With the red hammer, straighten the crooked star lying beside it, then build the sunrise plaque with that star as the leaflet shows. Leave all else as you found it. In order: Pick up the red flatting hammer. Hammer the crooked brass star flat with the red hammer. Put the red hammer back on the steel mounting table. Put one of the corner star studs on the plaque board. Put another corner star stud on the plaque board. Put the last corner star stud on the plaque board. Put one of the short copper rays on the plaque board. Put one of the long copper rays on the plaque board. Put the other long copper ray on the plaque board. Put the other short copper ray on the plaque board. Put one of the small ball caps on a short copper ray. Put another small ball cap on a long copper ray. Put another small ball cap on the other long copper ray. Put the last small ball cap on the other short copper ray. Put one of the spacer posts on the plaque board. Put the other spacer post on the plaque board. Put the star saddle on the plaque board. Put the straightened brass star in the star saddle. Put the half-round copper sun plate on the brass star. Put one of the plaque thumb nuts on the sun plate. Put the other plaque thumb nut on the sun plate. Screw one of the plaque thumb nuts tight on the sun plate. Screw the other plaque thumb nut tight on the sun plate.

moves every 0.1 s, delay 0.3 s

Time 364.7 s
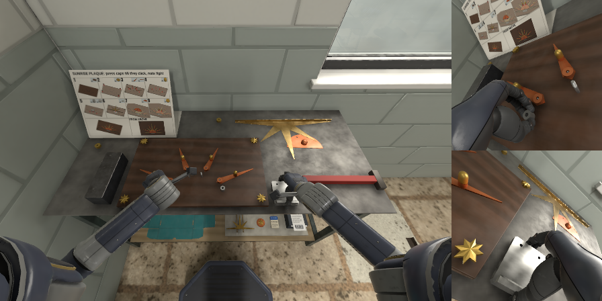C553 R552666323500600500502500600096t515490623i524601625m507601625r490540567l479539560e600612234 L438662325497600504562505421006t515463623i524441624m505441625r490457556l478458551e401621246 E500553

Rt501539501i499480502m500484500l501500497
Rt501536501m500484500r500500497
Rt501532500i498478502m500483499r500500497l501501497
hold
Rm500482500r500500497l500500498
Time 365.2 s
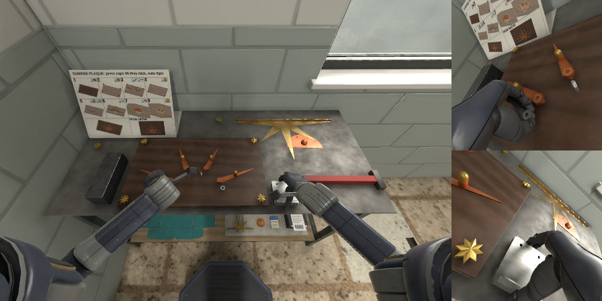C553 R552666323500600500502500600089t515497625i524601625m506601626r490540563l479539557e600612235 L438662325497600504562505421006t515462623i524441624m505441625r490457556l478458551e401621246 E500553

Rm500483500r500500497l500500498
hold
Rr500501497l500501498 Lm501513493
hold
R500494499 Lt501488495i499506498m500507497
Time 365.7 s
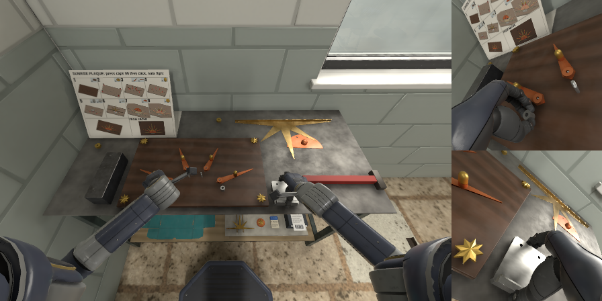C553 R552666323500600500502500600089t515497624i524601625m506601625r490540559l479540553e600612234 L438662325497600504562505421006t515462623i524441624m505441625r490457556l478458551e401621246 E500553

R499484499r500501499l500501499 Lt500499500i499500500m499500500
R490474501 Lt500501500i500498500m499499500
R473466502 Lt500502500i500497500m499497500
R458465503500499500500r499501499 L500495499t500503500i500496500m500496500
